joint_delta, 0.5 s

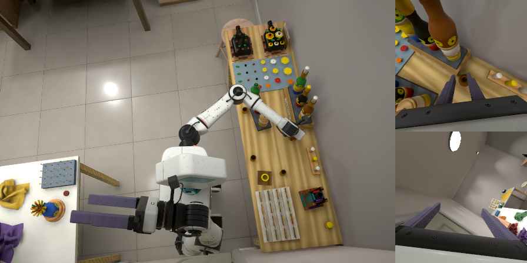R joints 156 -3 -15 30 10 69 -120, -105 -148 1023, -97 8 24, -20 36 -91, 128. L joints 93 44 -99 85 -114 82 87, 609 347 121, 32 32 -89, 69 -72 -1, 35. Torso joints 310. Base. Camera 224 -209 1694, -10 33 -94, 99 0 -10

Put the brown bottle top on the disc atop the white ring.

L487484498485492487506500 B500500500
